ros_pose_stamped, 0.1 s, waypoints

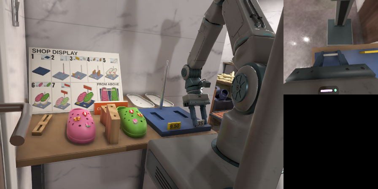R 392 -123 842, -51 -4 -86, -8 100 0, 43. Camera -248 420 1159, 89 -37 -27, -35 -93 11
pose: {position: {x: 0.3916, y: -0.1231, z: 0.8419}, orientation: {x: 0.039, y: -0.964, z: 0.009, w: 0.263}}
gripper: {position: 0.0428}

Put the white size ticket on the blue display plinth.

pose: {position: {x: 0.3901, y: -0.1264, z: 0.8399}, orientation: {x: 0.038, y: -0.964, z: 0.009, w: 0.262}}
gripper: {position: 0.0329}
